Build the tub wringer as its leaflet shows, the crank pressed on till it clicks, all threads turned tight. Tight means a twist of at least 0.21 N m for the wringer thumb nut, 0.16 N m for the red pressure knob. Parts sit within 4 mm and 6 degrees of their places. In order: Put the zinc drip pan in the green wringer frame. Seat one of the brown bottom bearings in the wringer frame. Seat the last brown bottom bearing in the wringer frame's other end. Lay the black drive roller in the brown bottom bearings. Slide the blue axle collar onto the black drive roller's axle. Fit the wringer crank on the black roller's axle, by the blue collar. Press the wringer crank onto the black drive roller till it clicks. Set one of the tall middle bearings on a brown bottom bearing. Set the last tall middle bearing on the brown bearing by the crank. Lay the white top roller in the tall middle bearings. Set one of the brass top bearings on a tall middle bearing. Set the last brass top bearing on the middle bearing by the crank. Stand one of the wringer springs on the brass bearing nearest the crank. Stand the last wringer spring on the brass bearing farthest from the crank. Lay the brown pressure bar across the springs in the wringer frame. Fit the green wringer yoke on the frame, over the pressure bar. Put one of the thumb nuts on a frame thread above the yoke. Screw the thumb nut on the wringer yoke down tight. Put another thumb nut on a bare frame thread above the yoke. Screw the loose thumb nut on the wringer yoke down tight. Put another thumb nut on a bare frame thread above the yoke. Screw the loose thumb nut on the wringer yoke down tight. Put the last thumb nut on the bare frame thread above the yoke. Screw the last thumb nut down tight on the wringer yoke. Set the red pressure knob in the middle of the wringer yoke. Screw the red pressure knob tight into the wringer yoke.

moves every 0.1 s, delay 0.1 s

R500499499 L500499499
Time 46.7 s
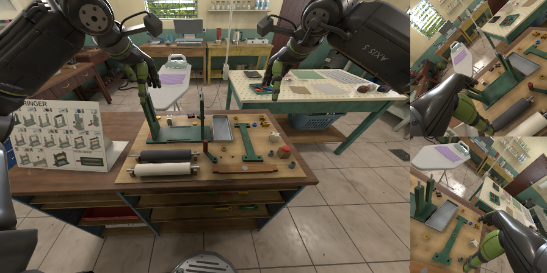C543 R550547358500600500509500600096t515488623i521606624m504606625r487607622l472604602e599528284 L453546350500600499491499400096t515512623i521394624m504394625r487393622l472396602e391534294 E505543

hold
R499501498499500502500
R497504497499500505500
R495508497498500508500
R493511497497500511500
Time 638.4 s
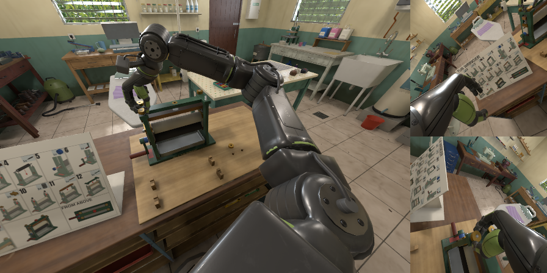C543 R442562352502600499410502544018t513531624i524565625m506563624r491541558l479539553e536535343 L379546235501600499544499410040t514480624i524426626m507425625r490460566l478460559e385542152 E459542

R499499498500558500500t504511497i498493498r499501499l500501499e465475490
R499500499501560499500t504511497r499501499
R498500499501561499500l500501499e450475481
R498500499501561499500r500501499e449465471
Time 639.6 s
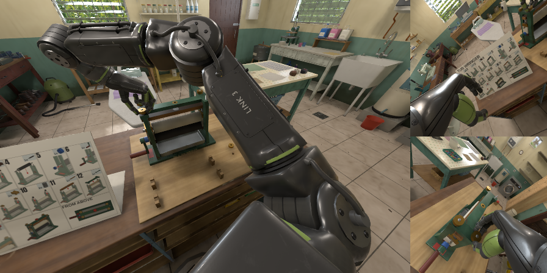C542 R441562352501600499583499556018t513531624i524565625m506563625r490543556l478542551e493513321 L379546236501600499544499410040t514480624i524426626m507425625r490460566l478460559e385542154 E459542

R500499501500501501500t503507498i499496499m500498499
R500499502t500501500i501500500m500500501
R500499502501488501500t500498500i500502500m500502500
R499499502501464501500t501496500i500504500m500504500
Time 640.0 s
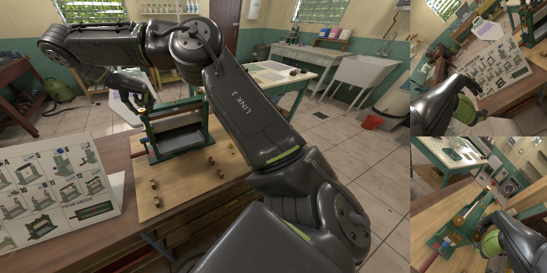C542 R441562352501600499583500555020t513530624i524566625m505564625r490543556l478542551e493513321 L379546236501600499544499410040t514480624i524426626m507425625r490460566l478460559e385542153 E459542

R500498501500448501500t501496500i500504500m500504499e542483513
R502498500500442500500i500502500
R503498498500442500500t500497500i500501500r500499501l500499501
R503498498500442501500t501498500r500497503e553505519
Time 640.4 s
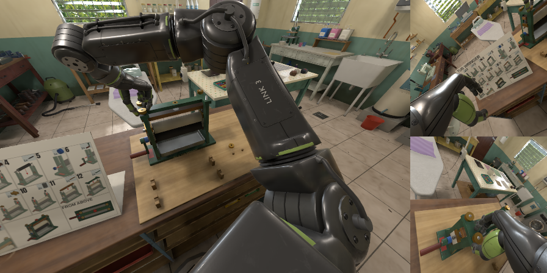C543 R441562353501600499531500595028t513526624i524570626m505569625r490543556l478542551e509508326 L379546235501600499544499410040t514480624i524426626m507425625r490460566l478460559e385542153 E459542

R502498499500442501500m501501501r500497503l501498505
R502498499500441501500r500499505l500499504
R503499500499444501500r500500504l500499503e539525517
R503499501499448501500t501499500l500500502
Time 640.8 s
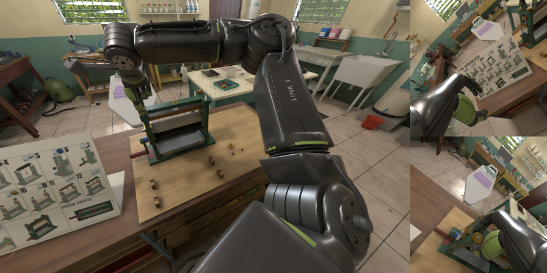C543 R441561352502600500447501585031t514524624i524570625m506570625r490540560l478540555e530513335 L379546235501600499544499410040t514480624i524426626m507425625r490460566l478460559e385542153 E459542

R503499501500452501500r500500502
R503499501500453501500r500500502l501500502e506535514
R502499501499453501500r500500502e493541515
R503500502499452500500r500500502l500500502
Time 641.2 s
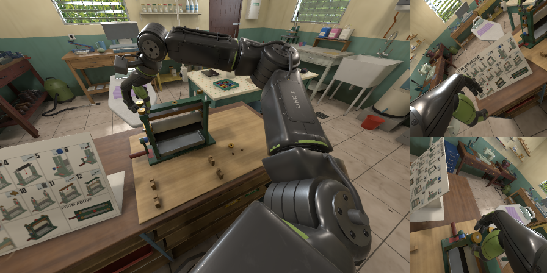C543 R441561352501600500404501527032t515523624i524570625m506570625r490540563l478539557e539525340 L379546235501600499544499410040t514480624i524426626m507425625r490460566l478460559e385542153 E459542

R503501502500451500500r500500502l500500502
R502500500500449500500
R501500500500445500500
R501499500500451501500t500508501i500494500m500495500
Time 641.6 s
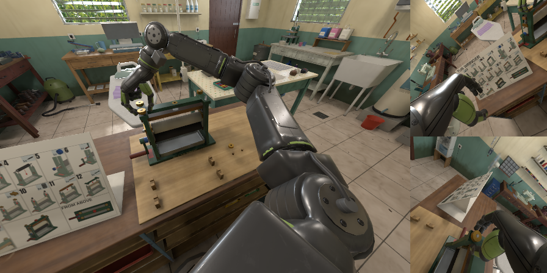C543 R442562352502600500410501456032t515523624i524570625m506570625r490540566l478539559e528536343 L379546235501600499544499410040t514480624i524426626m507425625r490460566l478460559e385542152 E459542

R501499499500472501500t500510501
Rt500504500i500494500m500495500
Rt500503499i499497499m500498499
Rt502517494i498491497m500492496r500501498l500500499
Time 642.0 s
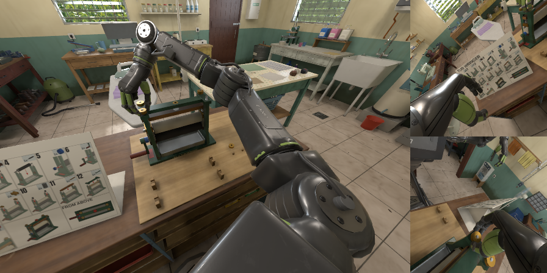C543 R442562352500600499439500421022t515529625i524566626m506567626r490540566l478539559e516537341 L379546235501600499544499410040t514480624i524426626m507425625r490460566l478460559e385542152 E459542

R502500500500500499500t503529489i498486495m499486494r500500497l501500497
R502499501t504533485i498483494m499482492r500500497
R504499503t504533485i497482494m499482492r500500497l501501497
R506499504501509500500r500500497l501500498
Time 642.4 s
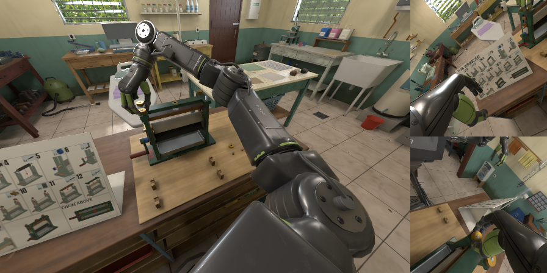C543 R442562353501600499439500421017t515532624i525564625m505566625r490540563l479539557e515537341 L379546235501600499544499410040t514480624i524426626m507425625r490460566l478460559e385542152 E459542

R506498502501530500500t504530486r500500497l500500498e536499507
R506498500501548500500t503528488i497482494m501483493r500500497l500500498e552496507
R506498499500553500500t503526489m501484493l500500498e548493503
R505498498500553501500t503525490i497483494r500501497l500501498e540485498
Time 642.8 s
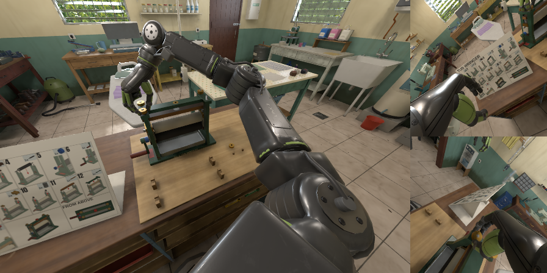C543 R443562353502600500414502449017t515534623i525565626m505566625r490540560l479540554e528537343 L380546235501600499544499410040t514480624i524426626m507425625r490460566l478460559e385542153 E459542

R504499497500551501500t504523491i496484494m500484493l500501498e530479494
R503499497500550500500t504521492i496485495
R503498497500539500500m499484494r499501499l500501499
R503498498500519501500t505521492l500501499
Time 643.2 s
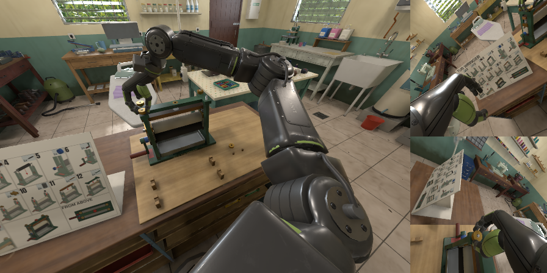C543 R443562352501600499403502522017t513534623i525565625m506567625r490541557l479541552e540529341 L379546235501600499544499410040t514480624i524426626m507425625r490460566l478460559e385542152 E459542

R504498499500506500500r499501499
R504498499500501500500t505522492r500502499
hold
hold
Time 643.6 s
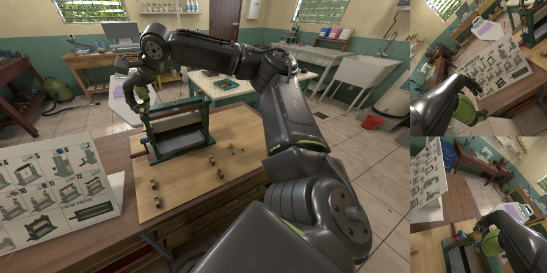C543 R443562351501600499408501539017t515534624i525565626m505567625r490542556l478542551e541527340 L379546235501600499544499410040t514480624i524426626m507425625r490460566l478460559e385542152 E459542

hold
hold
R503499498500517499500
R502500497500533499500
R501500496500539500500t503521492
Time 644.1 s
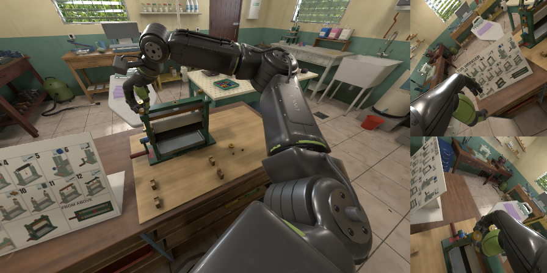C543 R443562351501600499412501547017t515534624i525566626m505567625r490543556l478542551e540526340 L379546235501600499544499410040t514480624i524426626m507425625r490460566l478460559e385542152 E459542

R500500496500537500500e478480492
R500500497500524500500
hold
hold
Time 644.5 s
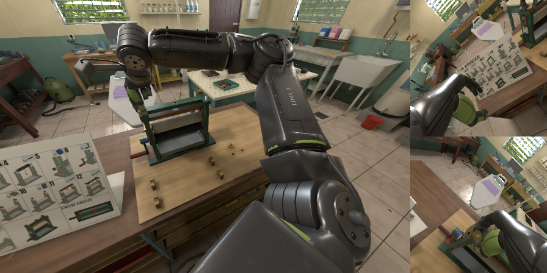C543 R442562351501600500444501583017t514533624i524565625m505567625r490543556l478542551e533519337 L379546235501600499544499410040t514480624i524426626m507425625r490460566l478460559e385542152 E459542

hold
R501500498499517499500
R499500497499534499500
R498500497500540500500
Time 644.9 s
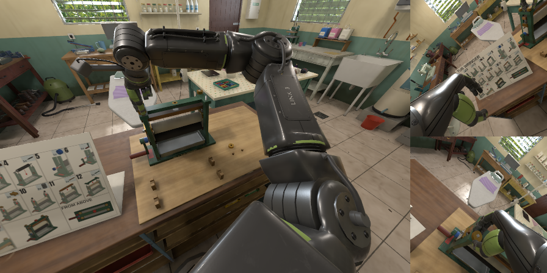C543 R442562351501600499453501588017t514533624i525565625m505566625r490543556l478542551e530518337 L379546235501600499544499410040t514480624i524426626m507425625r490460566l478460559e385542152 E459542

R498500498500537500500e465488487
R499500498500524500500t507520492
hold
hold
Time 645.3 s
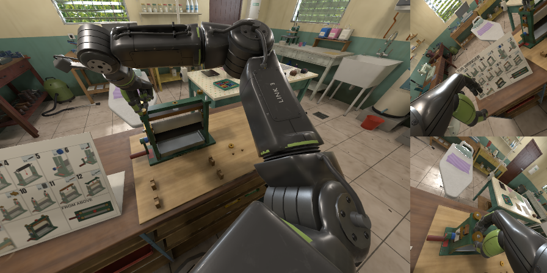C543 R441562351501600499500501600017t510533624i524563625m505567625r490543556l478542551e518513333 L379546235501600499544499410040t514480624i524426626m507425625r490460566l478460559e385542152 E459542

Rt511522493i497488496
R501500497500505500500t511523492i497487496
R500500498499525500500
R498500499499542500500e459493480
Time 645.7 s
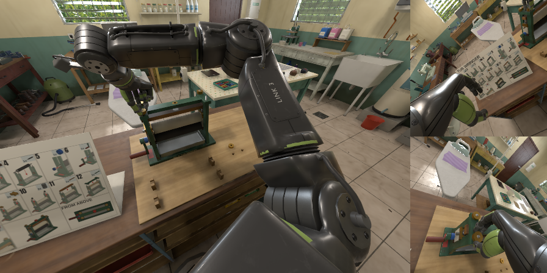C543 R441562351500600500503500600017t511533624i524563625m505567625r490543556l478542551e517513332 L379546235501600499544499410040t514480624i524426626m507425625r490460566l478460559e385542152 E459542

R498500498500533499500t512522492i497487495
hold
R502500498500503500500t512519493i497489496m500483493
Rt502517493m500481492
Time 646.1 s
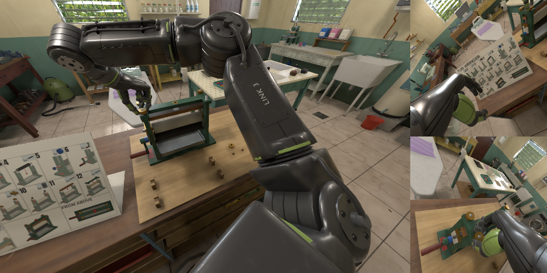C543 R440561352501600500543500590014t518536623i524561624m505569626r490543556l478542551e506511327 L379546235501600499544499410040t514480624i524426626m507425625r490460566l478460559e385542152 E459542

R502500497500505500500t501519493i498489496m500481492e494496495
R501500498499525500500t501521492i497488496m500480492e475496484
R500500499499543500500t501521492
R500499498500533500500
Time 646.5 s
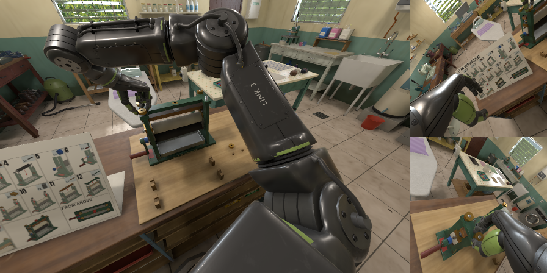C543 R440562352501600500556500583014t517535624i524560624m506568625r490543556l478542551e502510323 L379546235501600499544499410040t514480624i524426626m507425625r490460566l478460559e385542152 E459542

R501499494500513500500t497512495i499493497m499484494
R503499493t496512494i500496498m498486495
Rt495504498i500498499m498488496
R500499493t495501500i500499500m498490497
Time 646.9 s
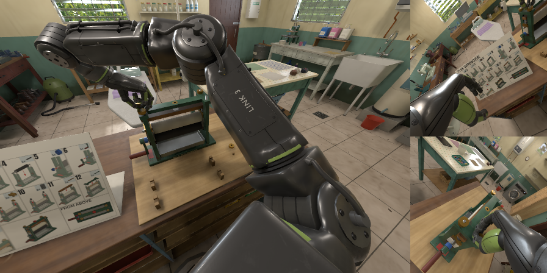C543 R440562352501600500577500563000t522548619i522555623m507566625r490543556l478542551e495512320 L380546235501600499544499410040t514480624i524426626m507425625r490460566l478460559e385542151 E459542

R500499498t494500500i500499500
R501499501t495499500i501500500m499490497
R503499498t495494502i500504501m500494498r500499502l500499501
R505499494500497500500t495485504i501510502m500501499r500499503l500499503
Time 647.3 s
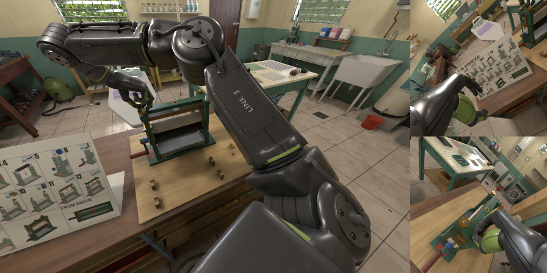C543 R440561354501600500577499564000t521547620i523556623m506565625r490543556l478542551e495513321 L380546235501600499544499410040t514480624i524426626m507425625r490460566l478460559e385542152 E459542

R504499493499478500500t494478505i501513502m500505500r500498508l501497506e520489505
R503500494499457500500t492476504m500506500r500499505l501498507e536485511
R503500493499446500500t489473504e545489516
R503500491499443500500t486470504m500502500r500500502e548497518
